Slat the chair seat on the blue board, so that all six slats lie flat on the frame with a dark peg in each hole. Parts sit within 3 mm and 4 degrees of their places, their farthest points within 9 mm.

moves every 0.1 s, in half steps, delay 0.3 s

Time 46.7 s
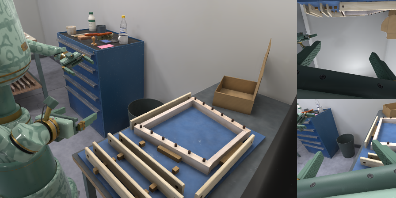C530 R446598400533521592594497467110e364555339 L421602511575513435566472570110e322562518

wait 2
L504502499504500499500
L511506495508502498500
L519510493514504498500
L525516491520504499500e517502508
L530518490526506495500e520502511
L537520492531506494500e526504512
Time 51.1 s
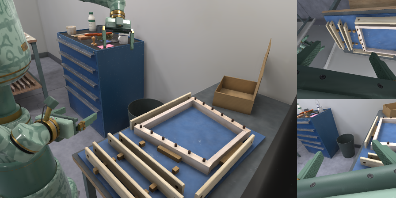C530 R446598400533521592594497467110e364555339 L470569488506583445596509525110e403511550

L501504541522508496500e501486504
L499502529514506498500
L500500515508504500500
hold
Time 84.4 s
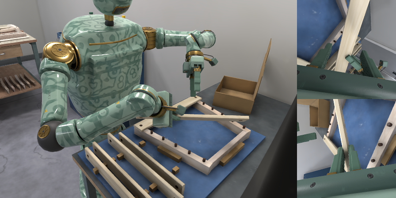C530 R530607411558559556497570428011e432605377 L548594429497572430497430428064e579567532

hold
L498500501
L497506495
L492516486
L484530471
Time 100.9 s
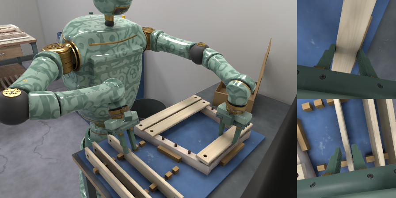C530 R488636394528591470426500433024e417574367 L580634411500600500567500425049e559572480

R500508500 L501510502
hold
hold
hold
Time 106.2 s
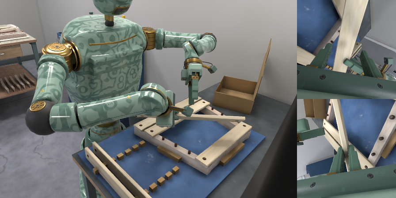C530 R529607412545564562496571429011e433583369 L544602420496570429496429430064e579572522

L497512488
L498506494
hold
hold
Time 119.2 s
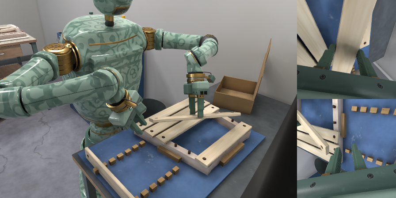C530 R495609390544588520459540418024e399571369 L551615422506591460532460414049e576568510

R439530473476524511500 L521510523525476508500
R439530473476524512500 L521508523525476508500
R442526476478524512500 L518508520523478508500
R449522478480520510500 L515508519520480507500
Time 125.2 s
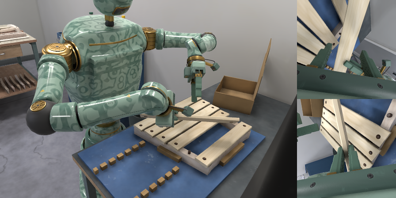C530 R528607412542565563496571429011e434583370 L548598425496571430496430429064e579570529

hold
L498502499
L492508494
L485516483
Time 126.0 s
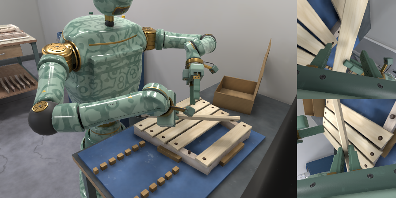C530 R529607412542565563496571429011e434583370 L545601421496571429496429430064e579572524

L488524478
L494514487
L498506492
hold
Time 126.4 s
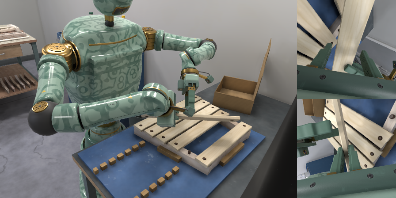C530 R529607412542565563496571429011e434583370 L541608414496571429496429430064e578576516

L500500500
L500500500500500500474
hold
hold
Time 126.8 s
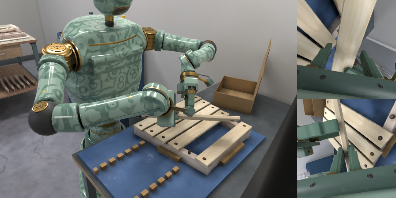C530 R529607412542565563496571429011e434583370 L541609413496570429496429430064e577577515

L499498502
hold
hold
R500498500500500500513
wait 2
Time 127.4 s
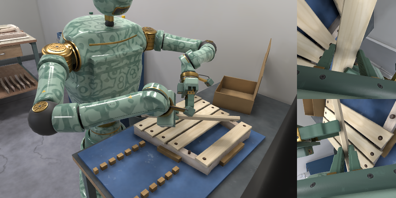C530 R529607412542565563497571429011e434583370 L541609413496571429496429430049e577577515

hold
hold
R495494495
R488486487
R477472477497498497500 L502500501502496499500
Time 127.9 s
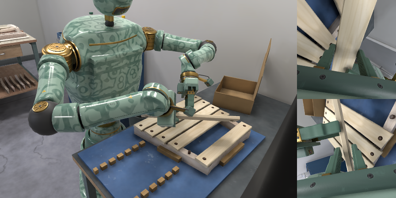C530 R529607412542565563497571429024e435583370 L541609413496571429496429430049e577577515

R468462467492496494500 L507502502506494500500
R459460461485492491500 L514504505511490503500
R455464464478486489500 L522508506516484506500
R460476473474484486500 L529510509520478507500
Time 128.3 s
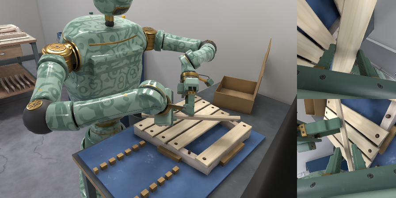C530 R525603408542566563498570428024e432582369 L542610413497571430497430429049e577576515

R468488482471484485500 L532510510523476508500
R476500488471482483500 L534512510525476508500
R482506494473482482500 L534512510525476508500
R482510496473484484500 L534512510525476508500
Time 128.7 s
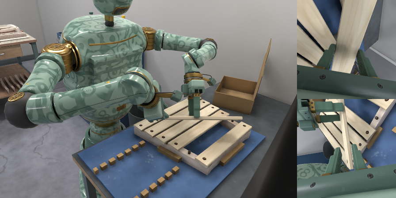C530 R516597400544573553514553416024e422575367 L548612415503582442513443419049e577573512

R482510494471484485500 L534510510525476508500
R484508496471482483500 L532510512525478508500
R484508496473484482500 L532510512523478508500
R484508496476486486500 L532508510523476508500
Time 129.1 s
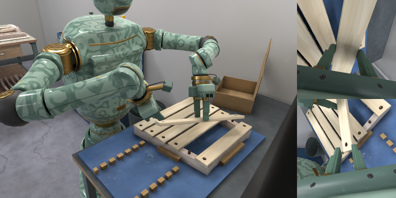C530 R512599399547577543531531410024e416573367 L556615417506592460532460414049e575569507

R487506497478486487500 L532508510525476508500
R491502498485490491500 L530510511525476508500
R496502499491494496500 L530508511523476508500
R498500501495498497500 L527506509520478507500
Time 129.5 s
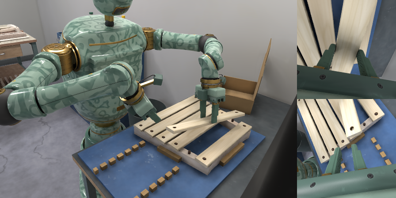C530 R509600398552579533544509411024e411573367 L563618419505598479550480416049e573566502

L523506508518482506500
L514504507513488503500
L509500504509492502500
hold
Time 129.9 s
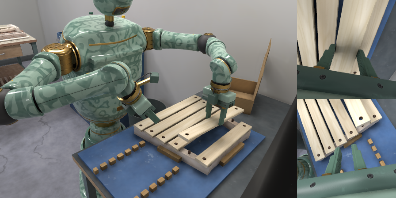C530 R509601398553579531546503411024e410573367 L569620421501600494563495422049e571564497

L501498502
hold
hold
L498504501
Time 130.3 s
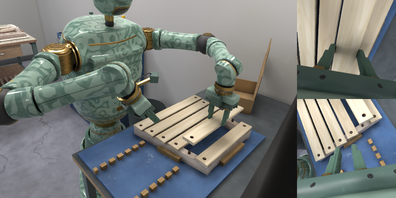C530 R508601398553579531546504411024e410573367 L571620422500600500567500425049e569563494

L498514501
L499526502
L501536502
L500542500
L500540500
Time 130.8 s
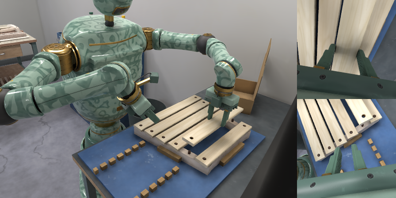C530 R508601398553579531546504411024e410573367 L570622422500600500567500425049e570564494

L501530502
L499520502
L498514501
L498508501
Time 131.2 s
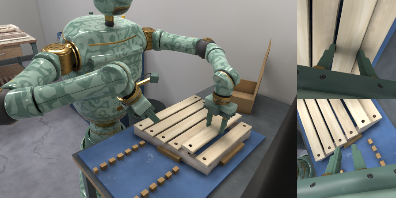C530 R508601398553579531546504411024e410573367 L571632422500600500567500425049e570570494

L500506500
hold
hold
hold
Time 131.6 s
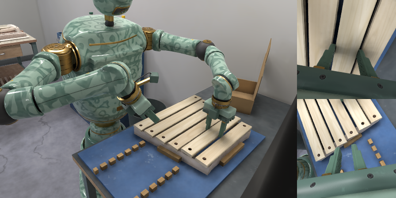C530 R508601398553579531546504411024e410573367 L571634422500600500567500425049e569571494

hold
hold
hold
hold
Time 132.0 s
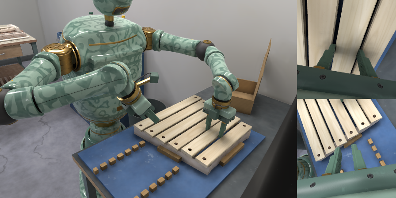C530 R508601398553579531546504411024e410573367 L571635422500600500567500425049e569572493

L500502500500500500515
hold
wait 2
L500496500
L500490500
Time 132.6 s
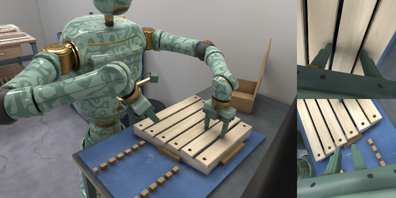C530 R508601398553579531546504411024e410573367 L571635422500600500567500425063e569572493

L499474504498500501500
L496456509497498503500
L495442522493496504500
L495434535488494507500
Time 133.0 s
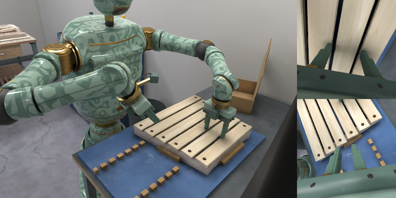C530 R508601398553579531546504411024e410573367 L571633422500600500567500425064e570570494

L494426547484492510500
L491426558481490513500
L490426565479488514500
L490424565479488514500
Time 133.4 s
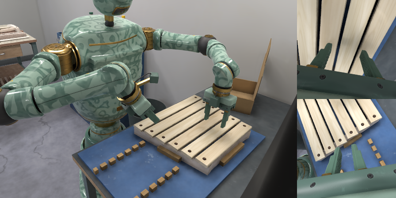C530 R508601398553579531546504411024e410573367 L570622426497600494569498427064e573566502

L491428560479490514500
L492436556481490513500
L493450543486492510500
L495466528491496506500
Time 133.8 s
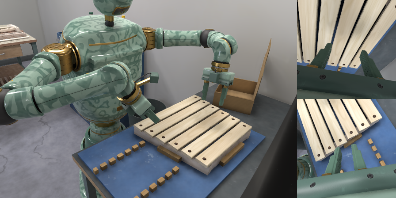C530 R508601398553579531546504411024e410573367 L568604441488596475576493435064e579563528

L498482515495498505500
hold
hold
hold
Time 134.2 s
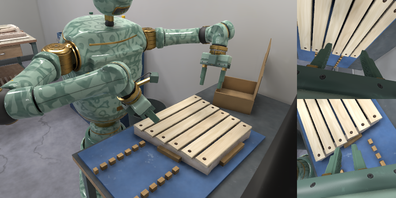C530 R508601398553579531546504411024e410573367 L567595449484592465579491440064e579563537

L498498501
hold
hold
hold
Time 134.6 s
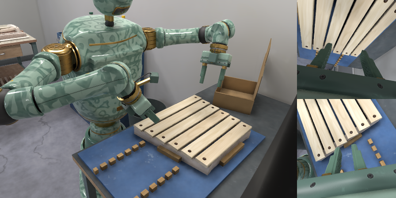C530 R508601398553579531546504411024e410573367 L567594449483592465579492440064e579563538

hold
hold
hold
hold
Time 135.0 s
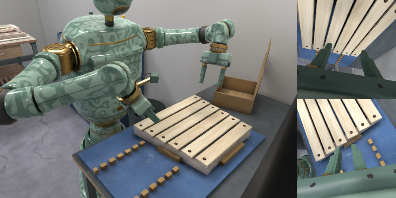C530 R508601398553579531546504411024e410573367 L567594449483592465579492440064e579563538

hold
hold
hold
hold
